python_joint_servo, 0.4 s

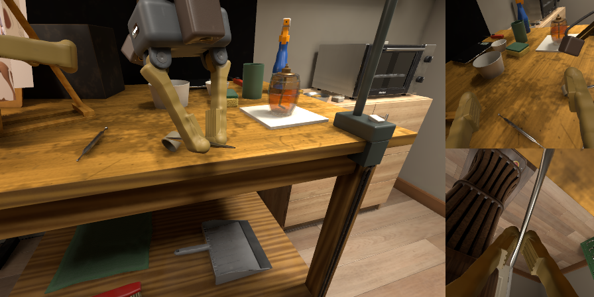R joints 125 9 50 100 -42 -71 39, 375 -65 64, -30 -12 -95, 37 -93 0, 4. L joints 78 63 94 127 33 15 49, 491 101 141, 60 -77 -22, -79 -61 0, 100. Torso joints 378. Camera 176 -26 152, 86 -25 -45, -28 -96 0
right.servo_j([2.189, 0.159, 0.868, 1.740, -0.725, -1.234, 0.682])
right.gripper.move(0.004)
left.servo_j([1.354, 1.107, 1.637, 2.209, 0.568, 0.254, 0.855])
left.gripper.move(0.100)
torso.move(0.378)

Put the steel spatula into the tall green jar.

right.servo_j([2.178, 0.128, 0.871, 1.757, -0.720, -1.201, 0.714])
right.gripper.move(0.000)
